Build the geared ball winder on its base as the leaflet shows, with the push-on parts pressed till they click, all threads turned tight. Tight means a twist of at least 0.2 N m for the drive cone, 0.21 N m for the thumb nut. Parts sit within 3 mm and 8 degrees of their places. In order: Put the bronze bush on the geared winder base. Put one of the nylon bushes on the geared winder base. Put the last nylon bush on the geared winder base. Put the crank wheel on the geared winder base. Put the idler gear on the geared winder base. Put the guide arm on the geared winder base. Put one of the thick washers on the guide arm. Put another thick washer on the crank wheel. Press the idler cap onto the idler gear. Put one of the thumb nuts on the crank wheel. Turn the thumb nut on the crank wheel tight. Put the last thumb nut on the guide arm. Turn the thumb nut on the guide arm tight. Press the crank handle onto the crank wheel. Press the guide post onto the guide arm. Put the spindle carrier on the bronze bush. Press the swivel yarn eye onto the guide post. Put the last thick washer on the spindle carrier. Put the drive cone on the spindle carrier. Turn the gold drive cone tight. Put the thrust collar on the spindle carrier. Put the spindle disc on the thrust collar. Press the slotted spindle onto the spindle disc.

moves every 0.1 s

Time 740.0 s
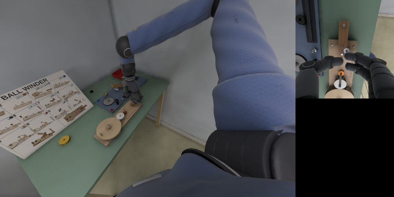C545 R474626374500600501586500449002t500485657i515508659m485512659e573498387

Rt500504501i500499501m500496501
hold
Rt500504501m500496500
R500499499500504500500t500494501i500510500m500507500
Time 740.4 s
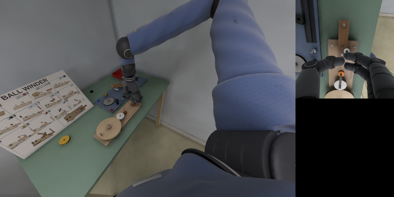C545 R474626374500600500586500449000t500489658i515507660m485509660e573499387

R502501501500515500500t500488500i500514500m500512500
R504504503500526500500
R506505504500531500500e507510502
R506505504500531499500t500498500e506508502
